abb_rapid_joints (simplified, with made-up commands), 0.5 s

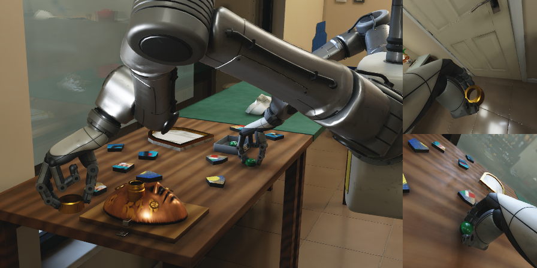R joints 47 103 -72 121 -131 42 -106, 467 -470 822, 0 0 -100, 96 -27 0, 29, tips 15 27 134, 26 73 135, 7 72 135, -11 43 70. L joints 114 71 -125 128 61 -70 125, 615 303 970, 0 0 -100, -77 -64 0, 40, tips 14 -22 134, 26 -78 135, 7 -77 135, -11 -46 60. Torso joints 648. Base. Camera 46 1139 1389, 33 -90 -28, -94 -35 2
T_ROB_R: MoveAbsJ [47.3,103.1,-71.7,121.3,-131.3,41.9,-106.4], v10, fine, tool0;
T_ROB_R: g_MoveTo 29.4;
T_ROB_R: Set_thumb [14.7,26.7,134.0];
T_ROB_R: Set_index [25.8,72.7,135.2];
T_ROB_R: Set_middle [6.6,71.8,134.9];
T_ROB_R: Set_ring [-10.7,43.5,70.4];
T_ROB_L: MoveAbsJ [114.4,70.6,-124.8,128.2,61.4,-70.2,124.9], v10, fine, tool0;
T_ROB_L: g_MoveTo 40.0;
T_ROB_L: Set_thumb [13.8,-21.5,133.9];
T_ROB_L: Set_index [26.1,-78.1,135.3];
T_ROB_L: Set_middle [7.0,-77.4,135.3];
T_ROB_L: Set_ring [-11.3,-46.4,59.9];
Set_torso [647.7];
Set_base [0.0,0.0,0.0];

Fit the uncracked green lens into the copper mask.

T_ROB_R: MoveAbsJ [57.1,101.6,-72.2,125.2,-124.9,49.5,-109.9], v150, fine, tool0;
T_ROB_R: g_MoveTo 13.5;
T_ROB_R: Set_thumb [14.8,37.7,131.9];
T_ROB_R: Set_index [24.8,67.0,134.4];
T_ROB_R: Set_middle [6.7,65.9,133.1];
T_ROB_R: Set_ring [-10.7,43.5,65.1];
T_ROB_L: MoveAbsJ [114.4,70.6,-124.8,128.1,61.5,-70.2,124.8], v10, fine, tool0;
T_ROB_L: g_MoveTo 25.0;
T_ROB_L: Set_thumb [18.9,-60.7,119.8];
T_ROB_L: Set_index [23.0,-58.2,130.2];
T_ROB_L: Set_middle [6.8,-60.2,129.2];
T_ROB_L: Set_ring [-11.2,-46.5,59.9];
Set_base [-0.2,0.1,0.0];
